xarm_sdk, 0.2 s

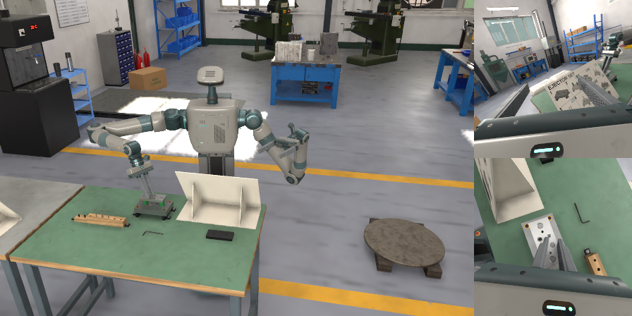R 498 -307 967, 27 31 -91, 77 -64 1, 23. L 442 317 1184, 71 -70 -7, -71 -70 -13, 128. Base. Camera 2177 190 2002, -90 -2 -44, -2 100 -1
right.set_servo_cartesian([497.6, -307.3, 966.8, 179.2, -24.6, 50.8])
right.set_gripper_position(151)
left.set_servo_cartesian([441.5, 317.2, 1184.0, -119.2, -81.6, -105.9])
left.set_gripper_position(850)
base.move(0.0, 0.0, 0.0)

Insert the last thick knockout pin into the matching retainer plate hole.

right.set_servo_cartesian([497.5, -307.9, 970.6, 179.2, -24.6, 50.8])
left.set_servo_cartesian([441.5, 317.2, 1183.9, -119.0, -81.6, -106.0])
base.move(0.0, 0.2, 0.0)
